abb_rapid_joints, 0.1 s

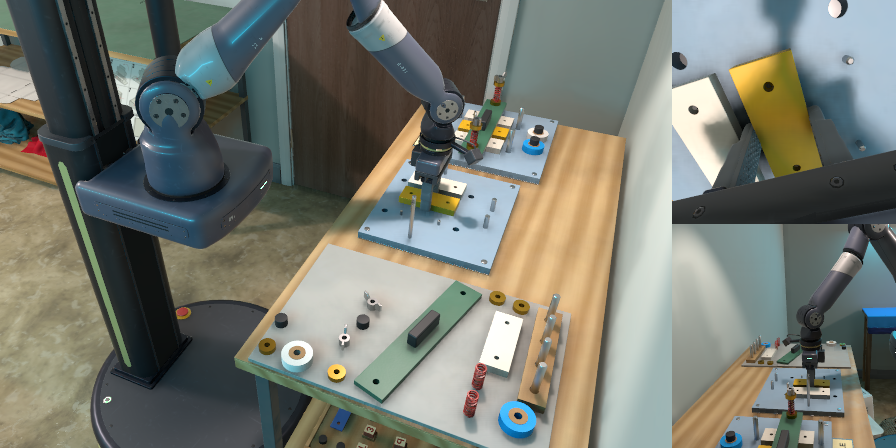R joints -30 55 82 0 43 31, 483 246 812, 0 0 -100, -2 -100 0, 45. Torso joints 516. Base. Camera 697 -754 1531, -31 72 -62, 92 40 1
MoveAbsJ [-30.1,55.3,81.9,0.0,42.8,31.1], vmax, fine, tool0;
g_MoveTo 44.8;
Set_torso [515.6];
Set_base [0.0,0.0,0.0];

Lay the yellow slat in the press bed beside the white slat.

MoveAbsJ [-30.2,55.4,81.8,-0.1,42.8,31.2], vmax, fine, tool0;
g_MoveTo 54.8;
